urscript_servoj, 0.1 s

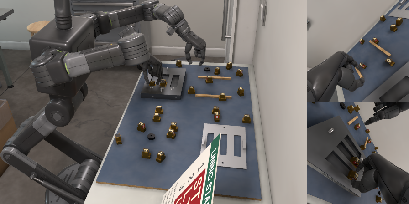R joints 109 -5 -99 109 72 -110 104, 371 45 931, 1 -39 -92, 100 -1 2, 15, tips 15 25 124, 15 67 126, 6 44 68, -10 42 59, -22 41 54. L joints 98 41 -79 104 65 -79 53, 548 136 987, -1 0 -100, -98 18 1, 16, tips 15 -25 124, 16 -69 125, 6 -43 74, -10 -41 66, -21 -39 60. Torso joints 233. Base. Camera 639 -1216 1670, -18 82 -55, 98 18 -5
servoj([1.9080, -0.0880, -1.7212, 1.9047, 1.2482, -1.9129, 1.8073]) # right
rq_move(214) # right
set_thumb([0.015, 0.025, 0.124]) # right
set_index([0.015, 0.067, 0.126]) # right
set_middle([0.006, 0.044, 0.068]) # right
set_ring([-0.010, 0.042, 0.059]) # right
set_little([-0.022, 0.041, 0.054]) # right
servoj([1.7045, 0.7188, -1.3809, 1.8170, 1.1394, -1.3794, 0.9250]) # left
rq_move(213) # left
set_thumb([0.015, -0.025, 0.124]) # left
set_index([0.016, -0.069, 0.125]) # left
set_middle([0.006, -0.043, 0.074]) # left
set_ring([-0.010, -0.041, 0.066]) # left
set_little([-0.021, -0.039, 0.060]) # left
set_torso([0.233])
set_base([0.000, 0.000, 0.0000])

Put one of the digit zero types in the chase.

set_thumb([0.016, 0.025, 0.124]) # right
set_index([0.016, 0.067, 0.125]) # right
set_middle([0.006, 0.045, 0.069]) # right
set_ring([-0.010, 0.041, 0.063]) # right
set_little([-0.021, 0.040, 0.057]) # right
rq_move(212) # left
set_index([0.015, -0.069, 0.125]) # left
set_ring([-0.010, -0.041, 0.065]) # left
set_little([-0.022, -0.039, 0.060]) # left
set_base([0.000, 0.000, 0.0002])
